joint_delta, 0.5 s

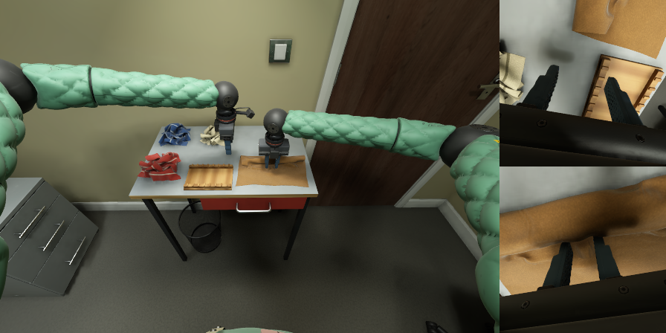R joints 75 37 -91 106 75 -84 69, 729 -90 814, 0 0 -100, 0 -100 0, 28. L joints 94 34 -106 103 90 -76 -21, 759 80 891, 0 0 -100, -100 0 0, 60. Torso joints 658. Base. Head 0 46. Camera 146 0 1418, 69 0 -72, 0 -100 0

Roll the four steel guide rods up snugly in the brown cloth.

R500500500499500500499488 B500500500
